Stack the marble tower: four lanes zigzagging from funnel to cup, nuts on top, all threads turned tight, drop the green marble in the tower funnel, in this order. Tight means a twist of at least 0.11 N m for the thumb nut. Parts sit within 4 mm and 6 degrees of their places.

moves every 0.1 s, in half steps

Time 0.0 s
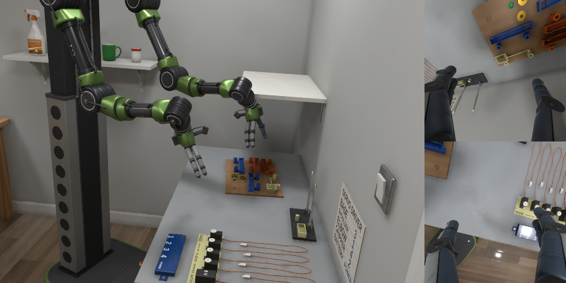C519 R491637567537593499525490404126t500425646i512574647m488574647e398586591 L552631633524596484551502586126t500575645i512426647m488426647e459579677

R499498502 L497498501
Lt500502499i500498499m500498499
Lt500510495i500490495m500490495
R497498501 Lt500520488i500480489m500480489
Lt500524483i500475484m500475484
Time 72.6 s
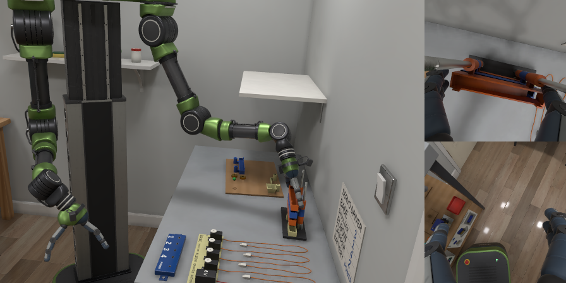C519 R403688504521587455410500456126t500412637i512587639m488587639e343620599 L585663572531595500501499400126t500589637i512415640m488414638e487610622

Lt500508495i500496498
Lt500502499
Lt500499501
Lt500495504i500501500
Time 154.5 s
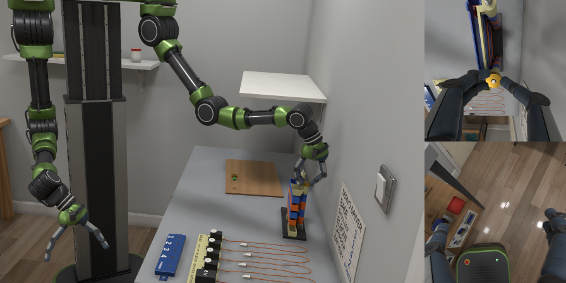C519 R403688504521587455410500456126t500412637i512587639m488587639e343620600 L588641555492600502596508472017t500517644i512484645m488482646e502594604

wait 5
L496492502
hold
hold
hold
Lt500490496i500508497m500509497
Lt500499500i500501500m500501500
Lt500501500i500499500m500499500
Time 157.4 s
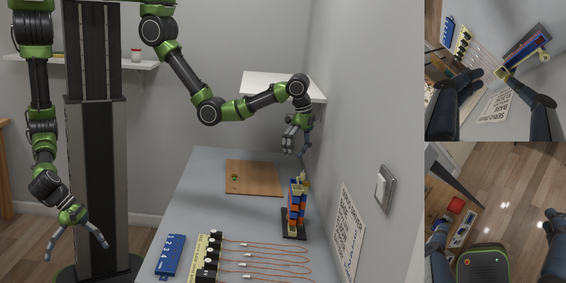C519 R403688504522587455410500456126t500412637i512587639m488587639e343620600 L576619571478588458578542547040t500529645i512472647m488472647e502599616

L465526602455386513500
L471540599459384506500
L476550595465384498500
L484558591470382494500
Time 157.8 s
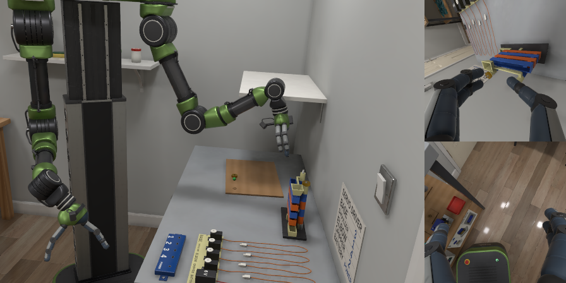C519 R403688504522587455410500456126t500412637i512587639m488587639e343620599 L572625588515572433531561573040t500529645i512472647m488472647e483613630

L489564587478382490500
L491568584483382489500
L495568579491384489500
L497568573494386491500
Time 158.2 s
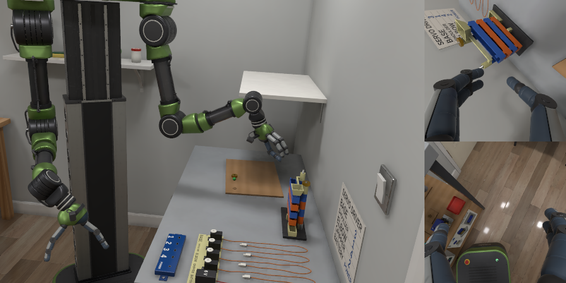C519 R403688504522587455410500456126t500412637i512587639m488587639e343620599 L572637603562563454482569570040t500529645i512472647m488472647e461619635

L500568570497386493500
L500570568499388494500
L500570568501386498500
L502570569501384503500
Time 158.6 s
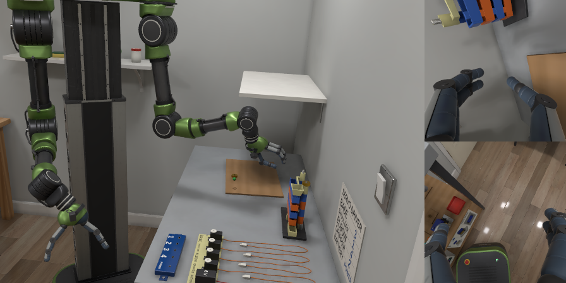C519 R403689504522587455410500456126t500412637i512587639m488587639e343620599 L573650617580560504444571542040t500529645i512472647m488472647e458620634

L500568568497380508500
L498566571493378510500
L493562570489378512500
L487560573485378514500
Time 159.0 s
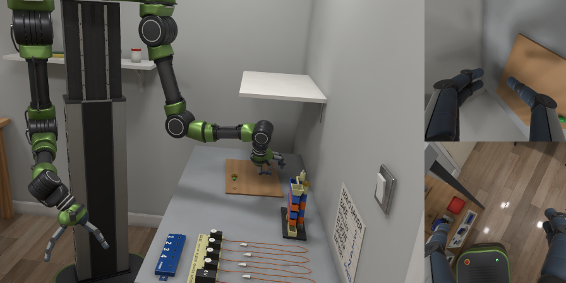C519 R403689504522587455410500456126t500412637i512587639m488587639e343620599 L573661628559564549428569497040t500529645i512472647m488472647e473616629

L478554572479380513500
L469546574472380510500
L459538574465382505500
L448528573460384499500
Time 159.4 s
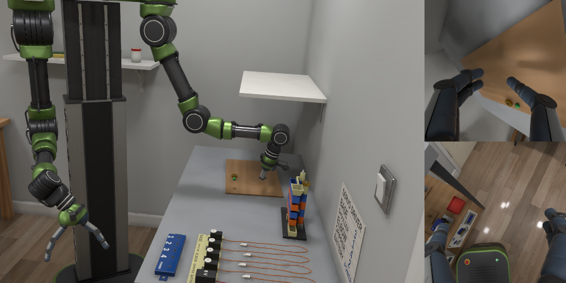C519 R403689504522587455410500456126t500412637i512587639m488587639e343620599 L567672643503577564453558433040t500529645i512472647m488472647e488611632

L432516572456386490500
L413504571453388480500
L397490566455394470500
L383476558458402462500
